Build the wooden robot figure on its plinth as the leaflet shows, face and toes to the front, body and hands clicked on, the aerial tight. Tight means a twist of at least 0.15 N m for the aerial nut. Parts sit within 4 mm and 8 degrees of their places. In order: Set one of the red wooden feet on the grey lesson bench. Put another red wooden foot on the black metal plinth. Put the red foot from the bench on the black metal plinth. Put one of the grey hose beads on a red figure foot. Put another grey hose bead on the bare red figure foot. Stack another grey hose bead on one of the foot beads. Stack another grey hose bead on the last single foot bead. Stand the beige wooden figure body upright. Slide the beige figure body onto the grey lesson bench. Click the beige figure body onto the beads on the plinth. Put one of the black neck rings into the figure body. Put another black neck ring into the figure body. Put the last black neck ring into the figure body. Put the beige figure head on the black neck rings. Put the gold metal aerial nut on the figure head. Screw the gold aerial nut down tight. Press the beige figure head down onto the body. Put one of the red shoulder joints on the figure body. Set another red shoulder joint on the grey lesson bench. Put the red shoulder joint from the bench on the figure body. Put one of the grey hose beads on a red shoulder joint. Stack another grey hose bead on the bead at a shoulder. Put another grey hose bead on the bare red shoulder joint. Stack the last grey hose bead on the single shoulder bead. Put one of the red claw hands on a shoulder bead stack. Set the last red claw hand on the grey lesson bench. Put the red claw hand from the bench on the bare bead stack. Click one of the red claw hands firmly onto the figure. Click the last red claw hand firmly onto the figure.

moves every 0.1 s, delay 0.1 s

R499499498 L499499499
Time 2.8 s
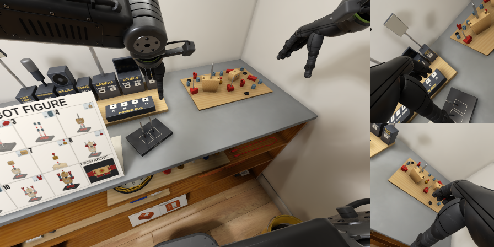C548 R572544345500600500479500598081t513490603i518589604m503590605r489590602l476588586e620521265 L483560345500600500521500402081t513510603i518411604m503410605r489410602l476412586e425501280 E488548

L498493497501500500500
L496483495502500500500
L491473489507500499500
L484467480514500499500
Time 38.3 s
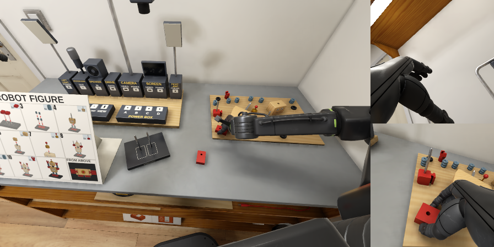C548 R541623357465592518545500589019t513516604i512558605m505538553r492536547l482535543e609554300 L408521333508541591513590459081t513510603i518411604m503410605r489410602l476412586e372545220 E488548

Rt500498500i500503500
Rt500497500i500503500
Rt500491500i500511500m500499504r500500502l500499502
Rt500484500i501518500m500500505r500499503l500498503
Rt500483500i501519499m500500505r500498504l500498505
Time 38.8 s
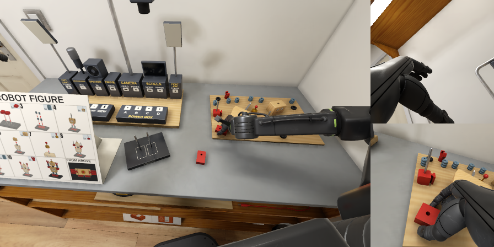C548 R541623357465592518545500589028t513511604i512566606m505537555r492536548l482535544e609554300 L408521333508541591513590459081t513510603i518411604m503410605r489410602l476412586e372545220 E488548

Rt500487499i501511499m500500505r500499505l500500503
Rt500497500i500500499m500500504l500500503
Rt500505500i500495500m500500504r500500503
Rr500500502l501499502
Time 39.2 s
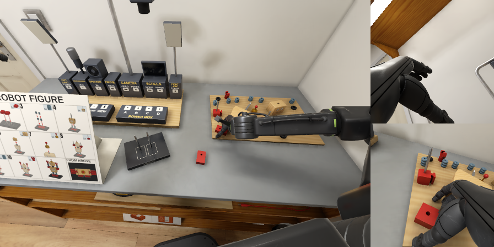C548 R541624357465592518545500589048t513497604i513578605m505537561r492534553l482533548e609554300 L408521333508541591513590458081t513510603i518411604m503410605r489410602l476412586e372545220 E488548

Rt500505500
R500495499
R500487499
R501480499500497500500e505490496
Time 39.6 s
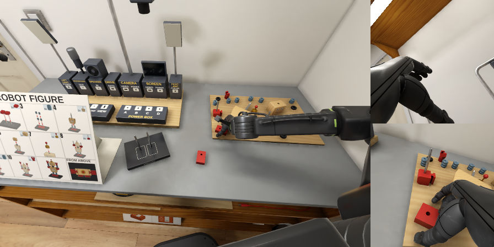C548 R541623357465592518545500589041t513503604i513575605m505537562r492534555l482533550e609554300 L408521333508541591513590459081t513510603i518411604m503410605r489410602l476412586e372545220 E488548

R501477500500493500500
R502481500500487500500
R501487500500482500500
R502492500500478500500
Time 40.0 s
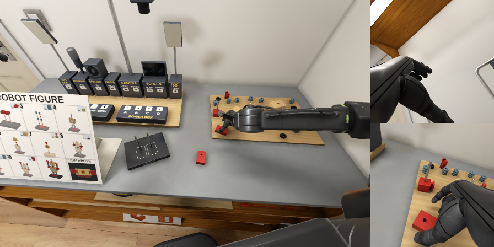C548 R541616357464592514537500593040t513503604i513575605m505537562r492534555l482533550e612551297 L408521333508541591513590459081t513510603i518411604m503410605r489410602l476412586e372545220 E488548

R502495500500476500500
R501496500500475500500
R501496501500476501500
R501496500500475501500
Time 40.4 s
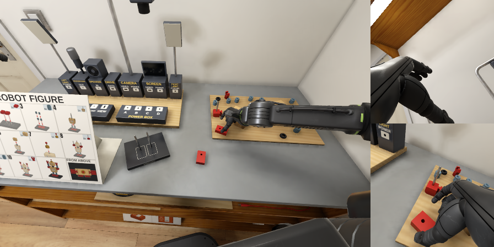C548 R541615357462592504511500599040t513503604i513575605m505537563r492534555l482533550e615550292 L408521333508541591513590459081t513510603i518411604m503410605r489410602l476412586e372545220 E488548

R502496500500476501500
R502496500501475500500
R501496501501475500500e500498500
R501496501501475500500e499502502
